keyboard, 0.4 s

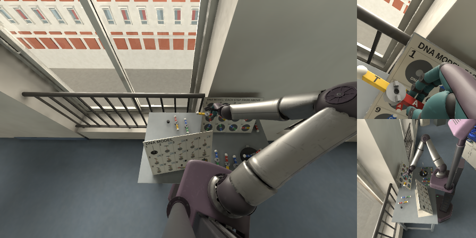R 236 692 445, -8 100 1, 14 0 99, 10, tips 15 34 124, 24 59 125, 6 59 125, -10 42 56, -22 42 51. Base. Camera 921, 0 86 51, 100 0 0

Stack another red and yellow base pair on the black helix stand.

> d65 r23 s15 e16 x10
